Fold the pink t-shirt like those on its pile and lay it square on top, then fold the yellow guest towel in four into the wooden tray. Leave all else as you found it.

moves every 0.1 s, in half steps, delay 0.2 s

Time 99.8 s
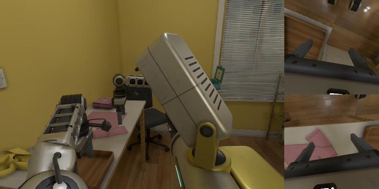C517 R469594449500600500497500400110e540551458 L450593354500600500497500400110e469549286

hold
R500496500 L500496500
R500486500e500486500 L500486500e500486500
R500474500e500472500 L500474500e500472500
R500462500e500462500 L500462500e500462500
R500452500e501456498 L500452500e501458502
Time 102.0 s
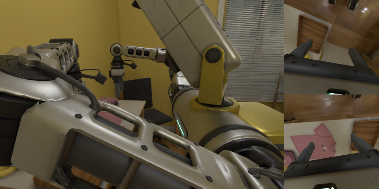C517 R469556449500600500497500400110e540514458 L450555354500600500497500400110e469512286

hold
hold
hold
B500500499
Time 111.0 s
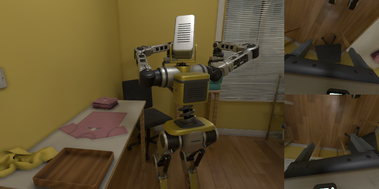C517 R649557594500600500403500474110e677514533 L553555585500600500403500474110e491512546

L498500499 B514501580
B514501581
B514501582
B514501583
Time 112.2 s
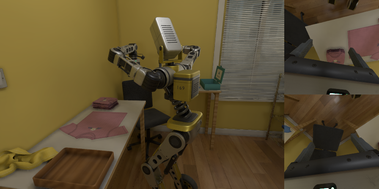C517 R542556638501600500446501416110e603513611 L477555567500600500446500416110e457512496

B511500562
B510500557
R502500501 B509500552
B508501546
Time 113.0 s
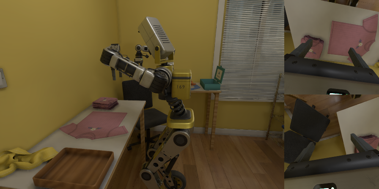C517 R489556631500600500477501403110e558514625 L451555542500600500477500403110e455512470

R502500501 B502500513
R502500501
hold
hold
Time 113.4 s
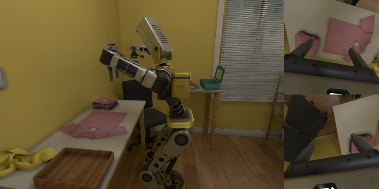C517 R481556628500600500482500402110e552514626 L448555537500600500482500402110e456512466

hold
hold
L494518476500514500495
L491536450500530500491
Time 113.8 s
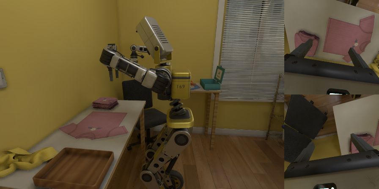C517 R482556628500600500482500402110e553514626 L448555537500600500482500402110e456512466

L487542438500534500500
L488542438500534500495
L490542441500534500500
L488542440500534500496
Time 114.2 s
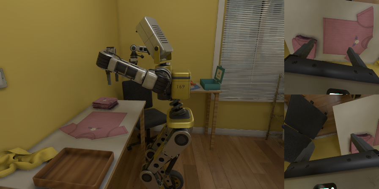C517 R482556628500600500482500402110e553514626 L446562527500600500462500407096e451517453

L488542440498534499500e494524442
L488542440498534499495e498522443
L490540441500534500500
L488542440500534500496
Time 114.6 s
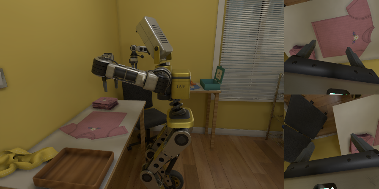C517 R482556628500600500482500402110e553514626 L444572514500600500440500420087e450523440

L488542440500534500500
L487542442498534499495
L488542440498534499500
L490542441500534500495
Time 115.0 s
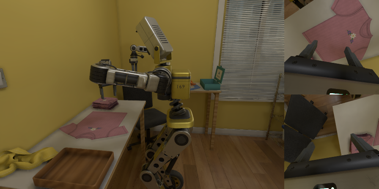C517 R482556628500600500482500402110e553514626 L442581500500600500421500439078e451530427

L490542441500534500500
L488542440500534500496e521520448
L488540440500534500500
L490540441498534499495
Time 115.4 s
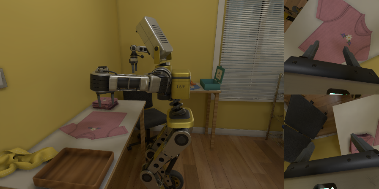C517 R482556628500600500482500402110e553514626 L439590487500600500408500461069e455536415

L488542440500534500500
L488542440500534500496
L488542440500534500500
L487542442500534500495
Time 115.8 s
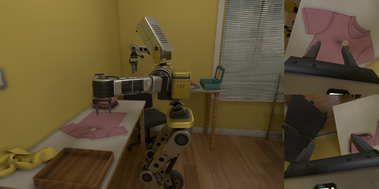C517 R482557628500600500482500402110e553514626 L437600474500600500401500487060e461541405

L488542440499534502500
L489538445499530502500
L495522465498518499500
L499508489
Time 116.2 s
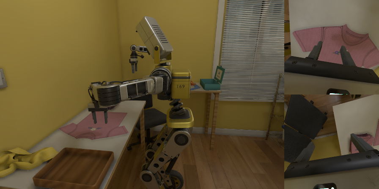C517 R482556628500600500482500402110e553514626 L435609461500600500401500512055e468545397

L500500500500502500500
hold
hold
L500500500
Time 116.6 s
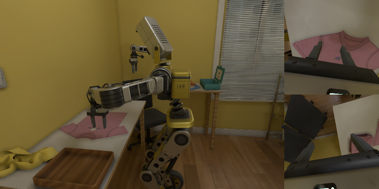C517 R482556628500600500482500402110e553514626 L434611458500600500402500518055e469546396

R500502500
R501508502498500501500
R503520503493500502500
R505530505491498502500
R503540503489496503500
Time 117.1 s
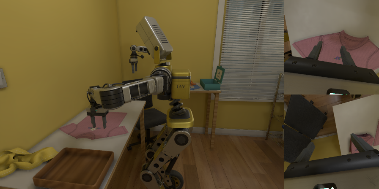C517 R482558628499600499482499402110e553517627 L434611458500600500402500518055e469546396

R501548498486496504500
R495558490484494506500
R487566480482488505500e496564515
R480572469480484505500e485574516 Le499494502
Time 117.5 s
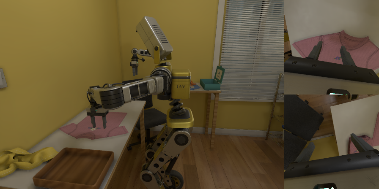C517 R482567628497599489485489402110e555527630 L434611458500600500402500518055e469546396

R469574456479480507500e475578516
R457572438479474509500e463582512
R450568421481468509500e448580508
R443562407483462508500e435570502
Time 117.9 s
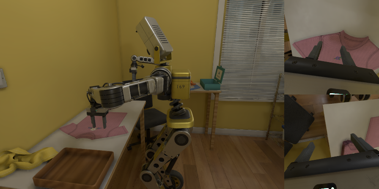C517 R477583620495596474499473404110e549544633 L434611458500600500402500518055e469545396

R437550393487456509500e422560496
R438540382492454512500e412550489
R442530375497450512500e403534483
R448518375501448513500e396518477
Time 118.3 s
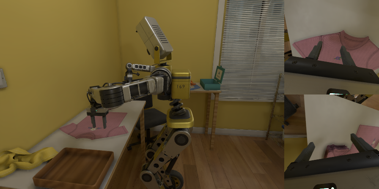C517 R464596598500592461529463412110e532558632 L434611458500600500402500518055e469545396

R456510377504446514500e398504471
R466506384511446513500e402492466
R474504395515448515500e405478460
R481502407516450515500e416470459
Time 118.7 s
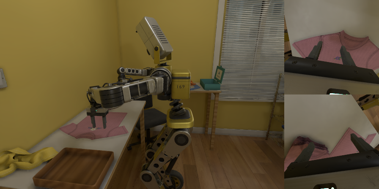C517 R453600568507594466569471434110e509560625 L434610458500600500402500518055e469545396

R487500421519454514500e425462458
R493500438521458512500e435456459
R495502451521464512500e444458457
R496502462520470510500e455460462
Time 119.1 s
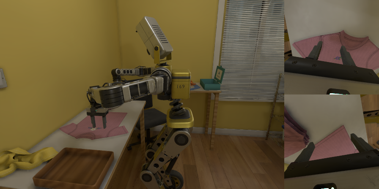C517 R450600550506598483591487460110e492552616 L434611458500600500402500518055e469545396

R498500472516474509500e466464467
R497500482513480506500e476474474
R497500489511486505500e483478481
R498502493507492504500e492486491
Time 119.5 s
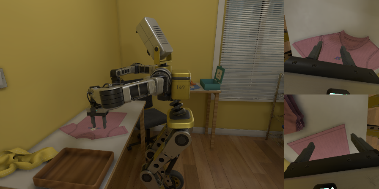C517 R450600544502600496597497477110e484544608 L434610458500600500402500518055e469545396

hold
R500500500500498500500
hold
hold
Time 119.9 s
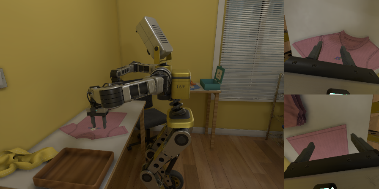C517 R449601543500600500598500482110e483542607 L434611458500600500402500518055e469545396

R501528498500500500486 L500514500
R501554498500500500473 L500526500
R500562500 L500530500
R500556500500500500486 L501528498
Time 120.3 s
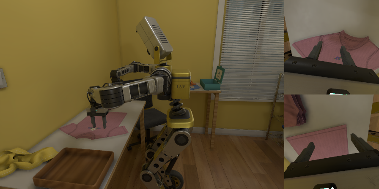C517 R450605543500600500598500482085e483545606 L434613458500600500402500518055e469546396

R502552499 L502526499
R501544498500500500486 L502526501
R500536500 L500522500
R500530500 L500520500
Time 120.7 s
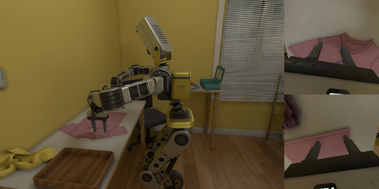C517 R450617542500600500598500483056e482551605 L435619458500600500402500518055e468548397

R500524500 L500518500
R500520500e500502500 L500516500
R500516500 L500514500
R500512500 L500512500
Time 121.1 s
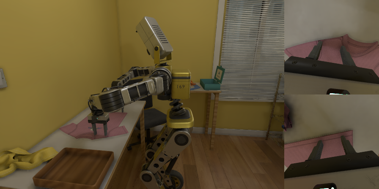C517 R450624542500600500598500482055e482554605 L434623458500600500402500518055e468550397

R500510500 L500510500
R500508500 L500510500
hold
hold
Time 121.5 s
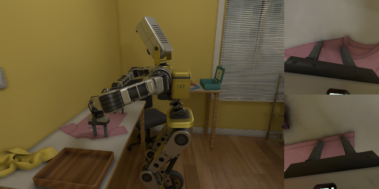C517 R450625542500600500598500482055e482554605 L434625458500600500402500518055e468550397

R500506500500500500494 L501508498500500500494
R500506500500500500490 L501506498500500500490
R500506500500500500490 L501506498499500498493
R500506500500500500490
